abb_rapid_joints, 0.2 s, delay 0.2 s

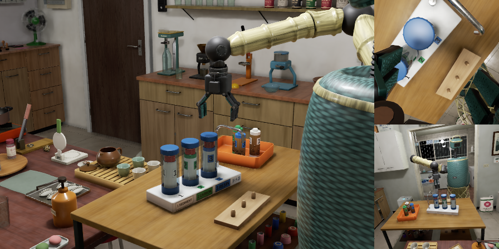R joints 125 38 63 110 115 78 124, 677 -110 1171, -1 0 -100, -88 -48 1, 100. Torso joints 712. Base. Camera -454 936 1616, 74 -60 -29, -63 -78 -1
MoveAbsJ [124.7,37.8,62.8,109.9,114.5,77.9,124.1], vmax, fine, tool0;
g_MoveTo 99.6;
Set_torso [711.9];
Set_base [0.0,0.0,0.0];

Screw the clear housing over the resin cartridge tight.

MoveAbsJ [128.0,39.3,64.4,116.4,116.8,79.0,128.0], vmax, fine, tool0;
Set_torso [713.1];
